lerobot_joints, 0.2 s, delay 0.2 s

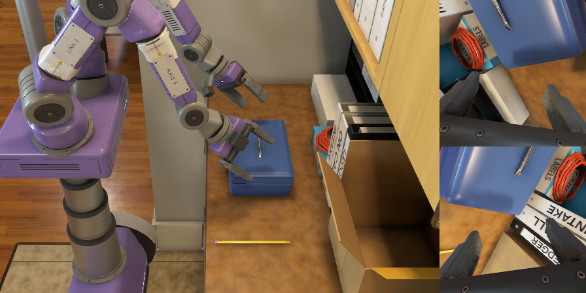R joints -18 31 -32 127 -23 -23 64, 523 -212 143, 71 8 -70, 52 61 60, 94. L joints -54 49 -45 124 -5 -20 79, 525 45 143, 71 -9 -70, -52 61 -60, 94. Torso joints 337. Camera 413 -1118 926, 1 77 -64, 100 -1 1
{"right_j1.pos": -18.0, "right_j2.pos": 30.9, "right_j3.pos": -31.8, "right_j4.pos": 127.0, "right_j5.pos": -22.8, "right_j6.pos": -22.6, "right_j7.pos": 63.6, "right_grip.pos": 100, "left_j1.pos": -54.0, "left_j2.pos": 48.7, "left_j3.pos": -44.8, "left_j4.pos": 123.9, "left_j5.pos": -5.1, "left_j6.pos": -20.1, "left_j7.pos": 78.7, "left_grip.pos": 100, "t1.pos": 336.8}

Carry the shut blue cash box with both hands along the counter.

{"right_j1.pos": -17.2, "right_j2.pos": 32.9, "right_j3.pos": -31.2, "right_j4.pos": 125.8, "right_j5.pos": -22.6, "right_j6.pos": -23.4, "right_j7.pos": 63.9, "right_grip.pos": 100, "left_j1.pos": -52.7, "left_j2.pos": 50.3, "left_j3.pos": -43.9, "left_j4.pos": 122.7, "left_j5.pos": -4.9, "left_j6.pos": -20.7, "left_j7.pos": 79.0, "left_grip.pos": 100, "t1.pos": 336.8}
